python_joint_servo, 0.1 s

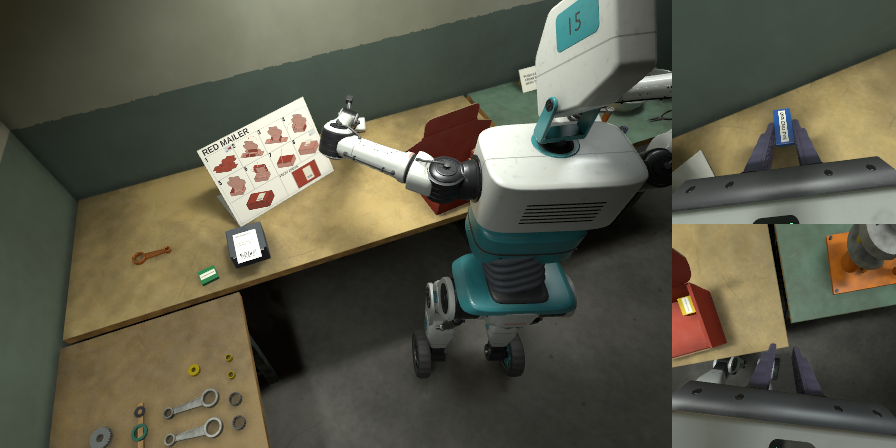R joints 124 53 -120 135 -85 73 -103, 355 -204 951, 14 0 -99, 0 -100 0, 30. L joints 94 62 -123 75 -97 27 -154, 637 484 839, 61 2 -79, 4 -100 0, 31. Torso joints 354. Base. Camera -605 452 1895, 60 6 -80, 0 -100 -7
right.servo_j([2.164, 0.929, -2.102, 2.350, -1.488, 1.274, -1.801])
right.gripper.move(0.030)
left.servo_j([1.647, 1.079, -2.143, 1.317, -1.702, 0.468, -2.686])
left.gripper.move(0.031)
torso.move(0.354)
base.move(0.000, 0.000, 0.000)

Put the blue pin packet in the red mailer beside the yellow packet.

right.servo_j([2.167, 0.930, -2.104, 2.352, -1.487, 1.274, -1.801])
left.servo_j([1.788, 1.169, -2.155, 1.449, -1.735, 0.579, -2.670])
left.gripper.move(0.027)
